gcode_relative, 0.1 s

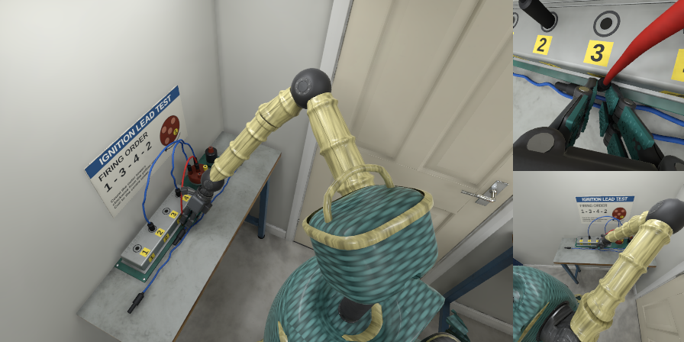R 698 57 43, 12 52 -85, 40 -80 -44, 15. Base. Camera 32 272 1129, 49 -42 -76, -62 -78 3

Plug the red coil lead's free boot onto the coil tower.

G91 G1 X0.1 Y-0.1 Z6.9 A0.0 B0.0 C0.0 S0.0
